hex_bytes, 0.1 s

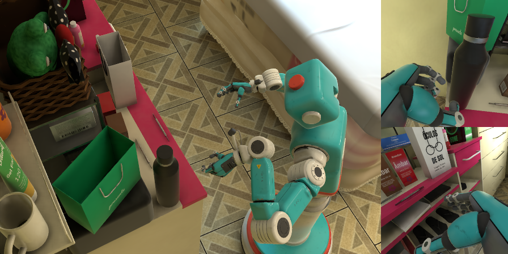R 143 1284 946, -60 36 -71, -75 3 66, 63, tips 10 -8 81, 14 69 82, 3 70 83, -8 70 80, -19 69 68. L 56 1132 622, -64 60 48, 56 -6 83, 17, tips 10 -11 72, 11 -48 73, 5 -29 49, -7 -26 44, -14 -26 40. Camera 2095, 1 84 54, 100 -1 0

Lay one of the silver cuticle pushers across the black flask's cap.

8008008008008008000008008008008008008008008008008008008008008008008508729127F076D888BDB800800800800800800800800800800800800800800800
